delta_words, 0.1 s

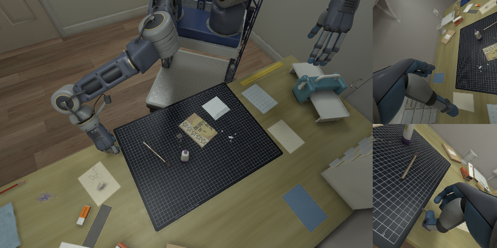R -222 638 257, 18 98 10, 49 0 -87, 11, tips 14 23 90, 15 56 90, 5 36 61, -8 34 55. L 336 311 403, 0 100 0, 26 0 97, 81, tips 13 10 103, 18 -89 104, 3 -89 105, -11 -90 102. Camera 666, 4 88 48, 100 -5 0

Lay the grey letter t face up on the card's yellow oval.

R close 7t501505498i502490497m500500498r500501498 L right 0
